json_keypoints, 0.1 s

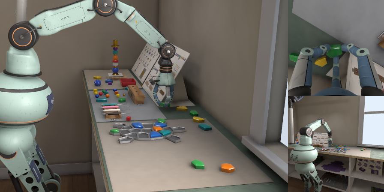R 619 3 838, 0 0 -100, -10 100 0, 32, tips 0 -25 146, 20 12 146, -19 12 147. Base. Camera 277 -1790 1362, 13 96 -26, 99 -13 2
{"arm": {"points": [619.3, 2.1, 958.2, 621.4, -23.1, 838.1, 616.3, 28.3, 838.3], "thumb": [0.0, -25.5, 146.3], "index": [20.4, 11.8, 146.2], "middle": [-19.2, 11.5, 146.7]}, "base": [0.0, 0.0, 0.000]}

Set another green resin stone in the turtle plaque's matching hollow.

{"arm": {"points": [619.4, 2.1, 965.4, 620.6, -15.6, 845.3, 617.0, 20.9, 845.5], "thumb": [0.0, -19.8, 144.4], "index": [13.0, 7.1, 143.3], "middle": [-11.6, 7.0, 143.3]}, "base": [-0.2, 0.0, 0.000]}
